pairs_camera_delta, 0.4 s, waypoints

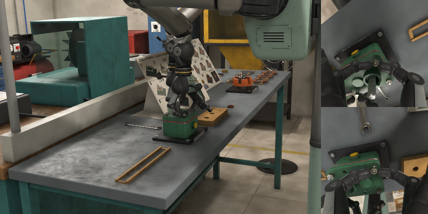R 64 -1 1648, 4 97 26, 54 -24 81, 10, tips 0 -15 129, 23 102 129, 0 13 130, -23 102 129. L 85 28 1533, 2 97 25, -87 14 -48, 11, tips 0 16 129, 23 -100 131, 0 -13 130, -23 -100 131. Base. Camera 511, -4 -97 -25

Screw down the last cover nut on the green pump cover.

R: position x=+0 y=+1 z=+0 rotation rx=+0.3 ry=+8.3 rz=+2.3 grip=-10 thumb thumb_x=+0 thumb_y=+10 thumb_z=-6 index index_x=+0 index_y=-5 index_z=+4 middle middle_x=+0 middle_y=-16 middle_z=-10 ring ring_x=+0 ring_y=-6 ring_z=+5 | L: position x=+1 y=+1 z=-1 rotation rx=+0.1 ry=+8.5 rz=+2.2 grip=-11 thumb thumb_x=+0 thumb_y=-3 thumb_z=-1 index index_x=+0 index_y=+1 index_z=+1 middle middle_x=+0 middle_y=+4 middle_z=-2 ring ring_x=+0 ring_y=+1 ring_z=+1 | base forward=+0 left=+0 turn_left=+0.0
